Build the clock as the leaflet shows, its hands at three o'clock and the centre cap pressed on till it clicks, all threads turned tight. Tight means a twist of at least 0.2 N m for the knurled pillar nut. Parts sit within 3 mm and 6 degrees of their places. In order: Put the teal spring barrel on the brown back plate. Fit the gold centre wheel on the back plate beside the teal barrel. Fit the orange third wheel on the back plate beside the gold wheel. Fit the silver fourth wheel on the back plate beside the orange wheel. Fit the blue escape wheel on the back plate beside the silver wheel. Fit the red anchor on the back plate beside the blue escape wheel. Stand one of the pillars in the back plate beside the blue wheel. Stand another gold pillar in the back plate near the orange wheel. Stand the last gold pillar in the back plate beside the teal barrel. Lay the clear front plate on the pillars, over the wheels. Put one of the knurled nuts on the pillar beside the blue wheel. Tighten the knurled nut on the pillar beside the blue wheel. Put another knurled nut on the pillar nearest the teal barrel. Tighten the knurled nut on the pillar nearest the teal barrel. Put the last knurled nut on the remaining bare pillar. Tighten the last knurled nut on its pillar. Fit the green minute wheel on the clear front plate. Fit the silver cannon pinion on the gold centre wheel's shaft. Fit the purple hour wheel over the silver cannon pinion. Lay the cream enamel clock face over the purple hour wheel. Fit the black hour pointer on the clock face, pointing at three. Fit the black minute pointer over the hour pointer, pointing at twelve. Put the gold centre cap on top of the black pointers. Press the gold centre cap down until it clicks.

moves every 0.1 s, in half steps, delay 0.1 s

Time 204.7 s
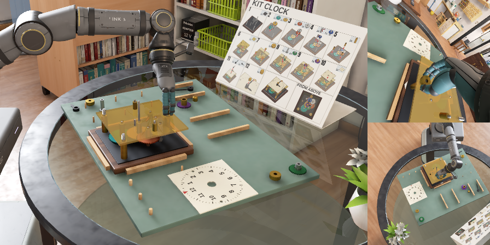C529 R490631513501600500508500400018t510523604i520553605m505554605e408587522

R500498500t504513497i499495499m500495499
Rt501504500i500499500m500499500
Rt500499500i500501500m500501500
Rt500499500i500501500
Rt500498500i500502500m500502500
Ri500503500m500502500
Rt501495500i500506500m500506500
Rt502496500i500506500
Rt502497500
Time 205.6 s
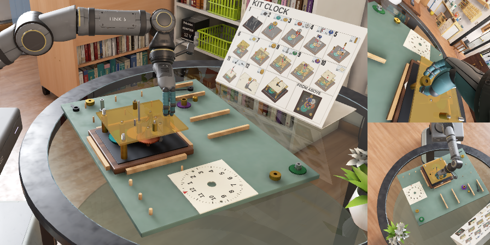C529 R490631513500600500508500400028t510518604i521558605m505559605e408587522

Rm501502500
Rt501500500
Rt501500500i499501500
R500500500500492500500
R500500500500460500500
R500500498500426500500
R498498498500396500500
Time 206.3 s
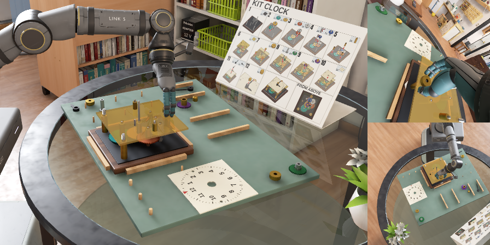C529 R490631513500600500514500401033t512516604i520562605m506562605e406585522

R498498500500378500500
R498498500500370500500
R498498500500366500500
R498500500502364500500e456470416
R500500498502364500500
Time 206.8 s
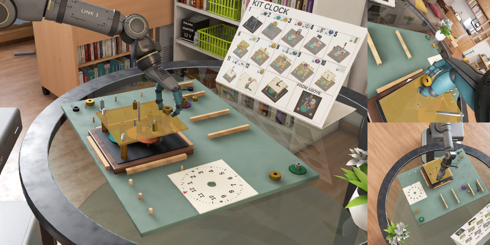C529 R489632513499600500588501453033t512516604i520562605m506562605e389565508

R502498498502366498500
R504496497502366498500
R504492497504366497500
R503492495504364499500
R503492493506370499500
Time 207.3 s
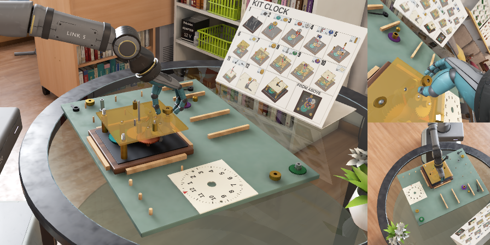C529 R489632513499600498592502538033t512516604i520562605m506562605e391571489

R503496493504378499500
R501502496504396499500
R497504496502432502500
hold
hold
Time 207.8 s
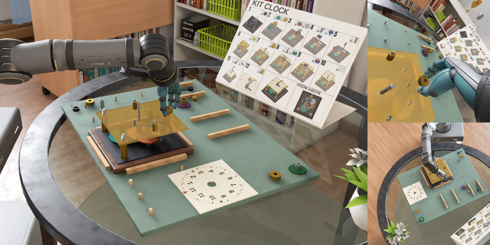C529 R490631513501600500533500594033t512516604i520562605m506562605e406594488

hold
R500500500
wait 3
Rt500501500i500499500m500499500
R500498502502500498500t500505500i500495500m500495500
hold
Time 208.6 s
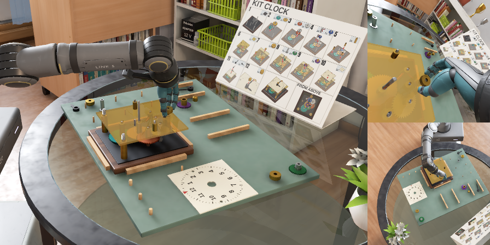C529 R489631513500600500531500595032t512517604i520562605m506561605e407594488

Rt500505500i500495500m500495500
Rt500504500i500495500m500495500
R500500498500506500500t500499500i500495500m500495500
R502498500500536500500i500495500m500495500
R500498500500570500500t500504499i500499499m500499499e440436453
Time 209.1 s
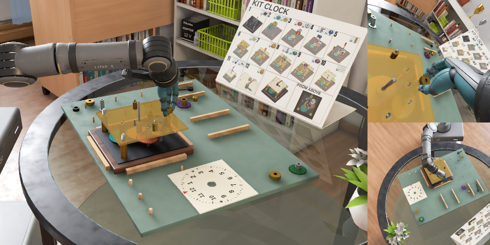C529 R490631513501600500533499594022t512520605i520555606m506554606e406593487

R500498498500602500500t501513497i500497498m499497498
R498500498500620500500t502519495i499494498m499495497
R496502501502630500500t503519495i499492498m499493498
R496502503502634500500t504518495m500493498
R498502502502636500500
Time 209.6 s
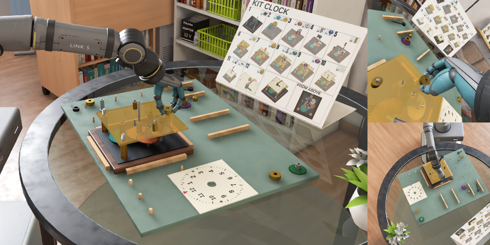C529 R490632513499600499593501537018t510523604i520554605m505553605e390571489

R498500502502636498500t506517495m500493497
R500498502500636498500i498492497
R501498504500636498500e524504595
R503498504498638498500
R503498504497638496500
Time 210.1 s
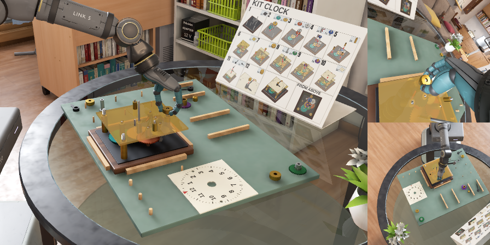C529 R489632512499600501582502443018t510523604i520554605m505553605e391566511

R503498504496632499500t507517495i499491498
R503498504496622499500
R503498504498606500500
R503498504498572498500
hold
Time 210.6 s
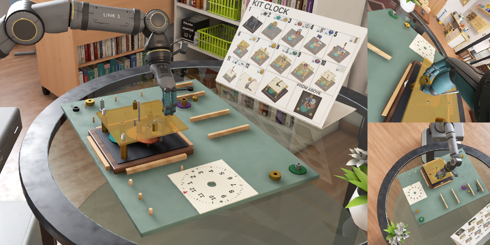C529 R489631513499600500518500402018t510523604i520554605m505553605e404580521

hold
R502500502500504500500
hold
hold
Rt508516495i498491497
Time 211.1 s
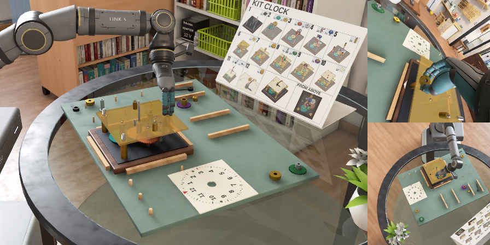C529 R489631513500600500508500400018t510523604i520554605m505553605e408587523

Rt504508498i499496499m500497499
Rt499500500i501500500m500501500
Rt500499500i500501500
Rt500498500i500502500m500501500
Rt501498500i500502500m500501500
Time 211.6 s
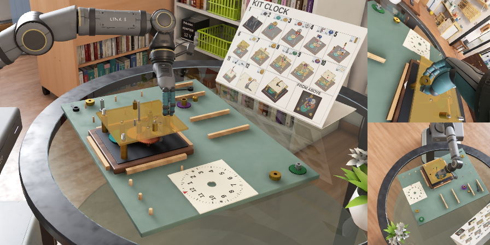C529 R490631513500600500508500400022t509521604i520556606m505556605e408587523

Rt501497500i500503500m500503500
Rt502495500i500506500m500506500
Rt502496500i500505500m501507499
Rt502498500m501504500
hold
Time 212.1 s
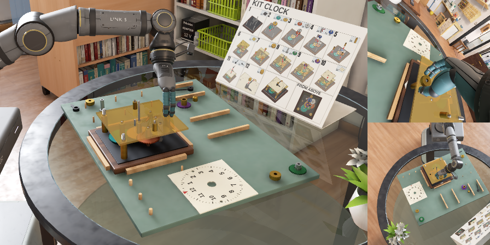C529 R490631513500600500508500400033t512517604i520562606m505563605e408588523

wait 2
R500500498500478500500
R500500500500444500500
R500498498500412500500
R498498500500390500500
R498498500500378500500e421414440
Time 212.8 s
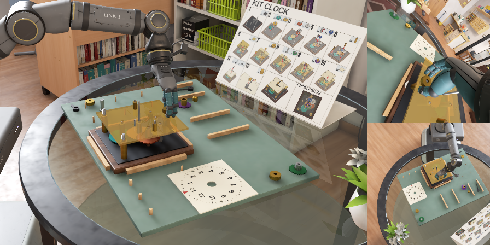C529 R490632513500600499532500405033t512517604i520562606m506563605e402578521

R498498500502370500500
R498498500502366500500
R498498500502366500500
R500498500502366498500
R502498498502366498500
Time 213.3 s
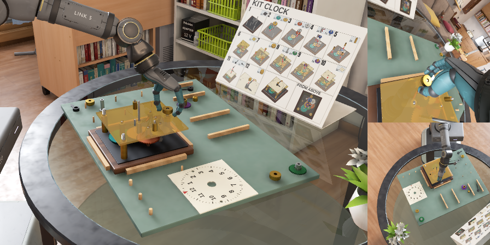C529 R489632513498600499597501478033t512517604i520562606m506563605e388565503

R503496495502366498500
R503492495504366497500
R503492495504368497500
R503492495504370499500
R503498493504378499500
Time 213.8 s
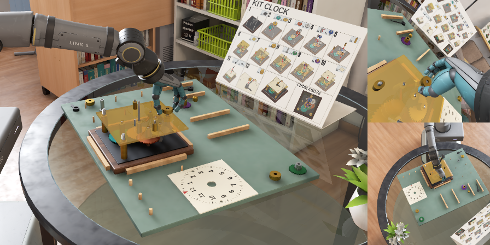C529 R489631513500600498574501567033t512517604i520562606m506563605e396581483

R499502496504412501500
hold
R498502498502482502500
R500500498500496502500
R500500498
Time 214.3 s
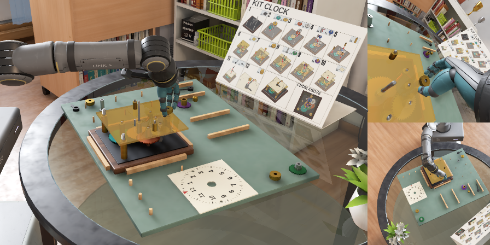C529 R490631513501600500534499594033t512517604i520562606m506563605e405592486

hold
hold
hold
Rt500503500i500497500m500498500
R498500498t500505500i500494500m500495500
Rt500505500i500494500m500495500
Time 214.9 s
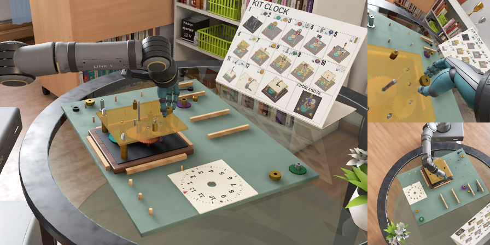C529 R489631513500600500534500594029t512519604i520560606m506561605e406593487

Rt500504500i500494500m500495500
Rt500504500i500494500m500495500
R500498500500506500500i500498500m500495500
R502498500500538500500t500499500i499497499m500499500e467468471
R500498500500578500500t501506498i499495498m500497498
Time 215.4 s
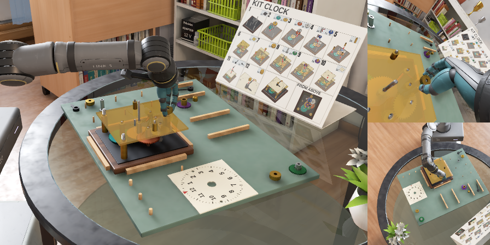C529 R489631513500600500539500592021t512521605i521555606m506555606e404591485

R500498498500610500500t502513497i499492498m499495498
R498500498500626500500t502516496i499492498m499494498
R498500500500632500500t503516496i498492498m500494498
R498502500500634498500t503517495i498491497m500494497
R498500500500634498500t504517495
